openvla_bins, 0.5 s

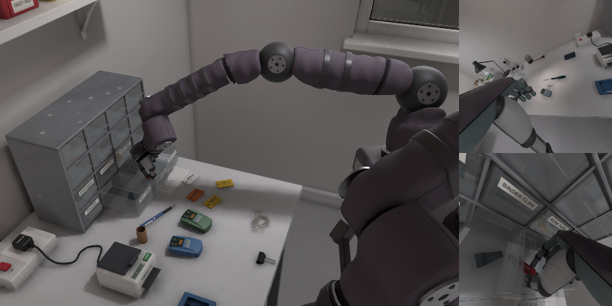R -256 70 1253, 8 72 68, -72 -43 54, 4, tips 15 27 139, 15 56 140, 7 36 68, -9 35 59, -22 34 53. L 57 277 485, 0 80 60, 98 -11 15, 114, tips 15 24 137, 21 -109 141, 4 -109 141, -13 -110 136, -28 -111 118. Camera 1605, 0 -80 -60

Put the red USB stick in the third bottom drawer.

127 133 132 128 128 128 0 128 128 128 128 128 128 128 128 128 128 128 128 128 128 128 128 128 128 128 128 128 255 128 128 128 128 128 128 128 128 128 128 128 128 128 128 128
